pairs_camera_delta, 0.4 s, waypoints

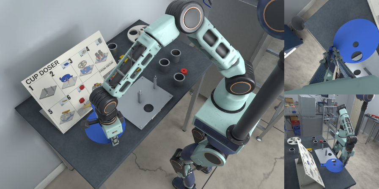R -115 184 922, 1 59 81, -48 -70 52, 9. Base. Camera 959, 0 -59 -81

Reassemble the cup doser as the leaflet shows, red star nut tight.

position x=+9 y=-99 z=+4 rotation rx=+0.7 ry=+15.8 rz=+20.9 grip=-9 | base forward=+0 left=+0 turn_left=+0.0
